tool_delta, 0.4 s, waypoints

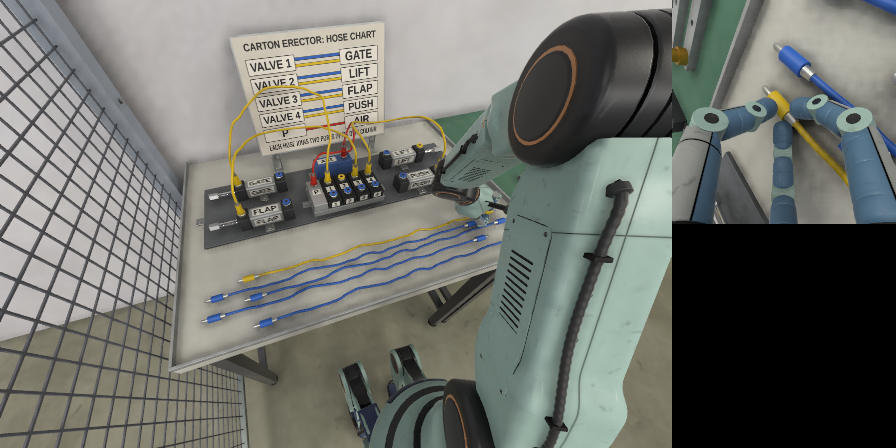R 425 536 452, 69 68 23, -65 73 -21, 14, tips 0 -15 147, 13 7 146, -13 6 147. Base. Head -17 53. Camera 553, 0 80 60, 100 0 0

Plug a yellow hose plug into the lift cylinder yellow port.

R500500500500500500486t500498500i485493494m516493492 B500500500
